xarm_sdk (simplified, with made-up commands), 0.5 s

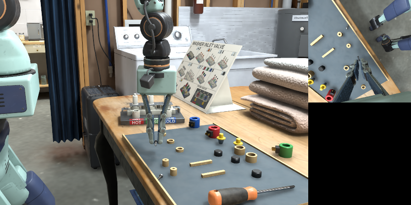R 388 -38 825, 1 6 -100, -95 31 1, 8. Camera 160 -765 1112, 28 93 -25, 96 -29 0
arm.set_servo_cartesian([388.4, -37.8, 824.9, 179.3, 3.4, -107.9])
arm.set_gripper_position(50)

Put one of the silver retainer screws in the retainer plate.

arm.set_servo_cartesian([397.4, 27.8, 885.2, 177.2, 22.1, -106.8])
arm.set_gripper_position(42)
